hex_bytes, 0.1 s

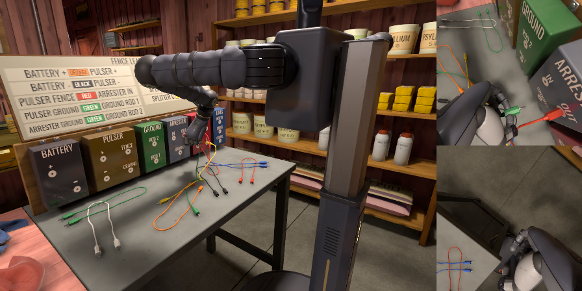R 435 277 1284, -62 49 -61, 24 86 45, 17, tips 18 24 106, 17 69 107, 7 44 74, -10 40 66, -22 39 60. L -116 331 1061, -3 79 61, 56 -50 66, 2, tips 18 -34 106, 18 -57 108, 7 -45 63, -10 -43 56, -22 -42 51. Base. Camera 471, -1 31 95, 100 2 0

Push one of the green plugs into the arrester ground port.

800800800800800800D258008008008008008008008008008008008008008008008067F67FC800800800FFF8008008008008008008008008008008008008008008008008007FD
